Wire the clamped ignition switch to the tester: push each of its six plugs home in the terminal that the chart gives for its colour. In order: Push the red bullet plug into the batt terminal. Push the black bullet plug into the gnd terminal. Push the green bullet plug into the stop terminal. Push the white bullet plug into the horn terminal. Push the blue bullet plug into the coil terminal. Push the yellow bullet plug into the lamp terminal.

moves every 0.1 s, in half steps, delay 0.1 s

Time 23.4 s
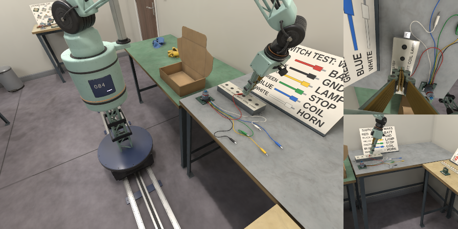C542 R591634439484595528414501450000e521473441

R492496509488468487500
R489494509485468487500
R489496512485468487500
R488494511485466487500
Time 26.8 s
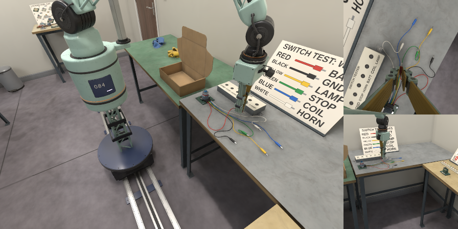C542 R570634400501600501426501433008e505455426

R482514391499524501500
R495522391497522500500
R505528395496520499500
R512534404494516500500
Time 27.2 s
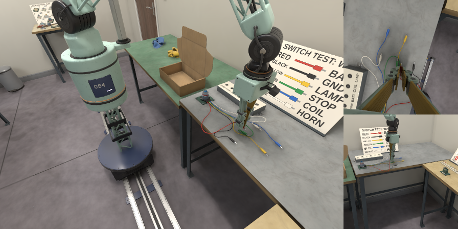C542 R567638376500600502415501447008e503463411

R515540423496512499500
R513542452496506499500
R507538480
R504524496
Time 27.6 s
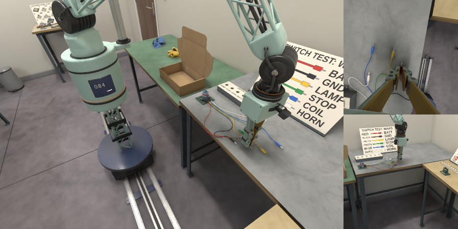C542 R570646362499600502411500454008e504474404

hold
R500498503499500499500
hold
hold
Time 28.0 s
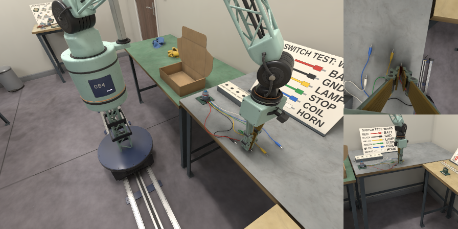C542 R570648362500600500411500453008e505474404

hold
R500502500500500500511
hold
hold
hold
